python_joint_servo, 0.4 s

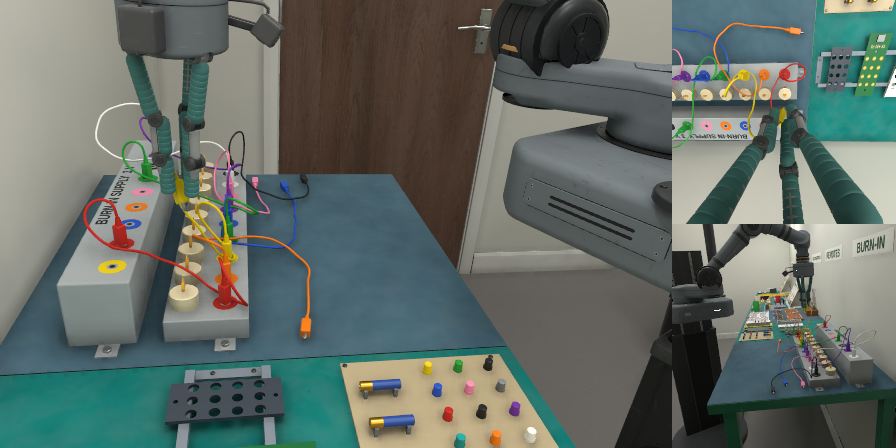R joints -32 -44 38 77 -24 77 -50, 312 499 191, 4 0 -100, -96 -26 -4, 14. Torso joints 767. Base. Camera -219 686 415, 72 -54 -44, -57 -82 6
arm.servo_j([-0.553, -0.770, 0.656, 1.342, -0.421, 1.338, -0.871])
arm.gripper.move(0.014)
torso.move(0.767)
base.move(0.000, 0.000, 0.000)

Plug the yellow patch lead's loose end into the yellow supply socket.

arm.servo_j([-0.561, -0.927, 0.766, 1.418, -0.753, 0.960, -0.426])
arm.gripper.move(0.000)
